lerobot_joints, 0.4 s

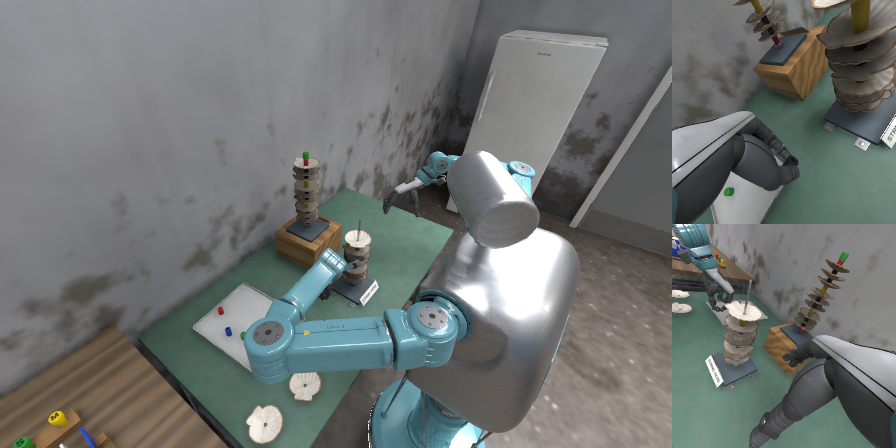R joints 105 81 -87 122 106 -57 11, 431 -253 267, -17 25 -95, 83 55 0, 96, tips 15 -13 123, 24 106 124, 7 106 125. L joints 94 52 -95 128 57 -71 74, 446 155 142, -19 -5 -98, -97 17 18, 4, tips 15 -33 124, 16 -60 125, 7 -45 63. Torso joints 248. Base. Camera 5 625 930, 51 -60 -61, -74 -67 4
{"right_j1.pos": 105.2, "right_j2.pos": 81.0, "right_j3.pos": -86.9, "right_j4.pos": 122.0, "right_j5.pos": 106.0, "right_j6.pos": -57.3, "right_j7.pos": 11.0, "right_grip.pos": 100, "right_thumb_x.pos": 15.0, "right_thumb_y.pos": -12.6, "right_thumb_z.pos": 122.8, "right_index_x.pos": 23.6, "right_index_y.pos": 106.0, "right_index_z.pos": 124.1, "right_middle_x.pos": 6.5, "right_middle_y.pos": 106.3, "right_middle_z.pos": 125.3, "left_j1.pos": 94.1, "left_j2.pos": 51.7, "left_j3.pos": -95.0, "left_j4.pos": 127.6, "left_j5.pos": 56.7, "left_j6.pos": -71.1, "left_j7.pos": 73.7, "left_grip.pos": 4, "left_thumb_x.pos": 15.3, "left_thumb_y.pos": -33.4, "left_thumb_z.pos": 123.9, "left_index_x.pos": 15.6, "left_index_y.pos": -59.6, "left_index_z.pos": 125.3, "left_middle_x.pos": 6.5, "left_middle_y.pos": -44.9, "left_middle_z.pos": 62.8, "t1.pos": 248.2, "forward.pos": 0.0, "left.pos": 0.0, "turn_left.pos": 0.0}

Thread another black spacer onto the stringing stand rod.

{"right_j1.pos": 105.2, "right_j2.pos": 81.0, "right_j3.pos": -86.9, "right_j4.pos": 122.0, "right_j5.pos": 106.0, "right_j6.pos": -57.3, "right_j7.pos": 10.9, "right_grip.pos": 100, "right_thumb_x.pos": 15.4, "right_thumb_y.pos": -12.3, "right_thumb_z.pos": 123.2, "right_index_x.pos": 23.6, "right_index_y.pos": 106.2, "right_index_z.pos": 124.1, "right_middle_x.pos": 6.5, "right_middle_y.pos": 106.5, "right_middle_z.pos": 125.3, "left_j1.pos": 94.8, "left_j2.pos": 52.1, "left_j3.pos": -88.1, "left_j4.pos": 115.4, "left_j5.pos": 81.1, "left_j6.pos": -59.1, "left_j7.pos": 52.5, "left_grip.pos": 0, "left_thumb_x.pos": 16.4, "left_thumb_y.pos": -45.6, "left_thumb_z.pos": 120.0, "left_index_x.pos": 17.6, "left_index_y.pos": -46.9, "left_index_z.pos": 121.3, "left_middle_x.pos": 6.5, "left_middle_y.pos": -45.0, "left_middle_z.pos": 62.6, "t1.pos": 248.2, "forward.pos": 0.0, "left.pos": 0.0, "turn_left.pos": 0.0}
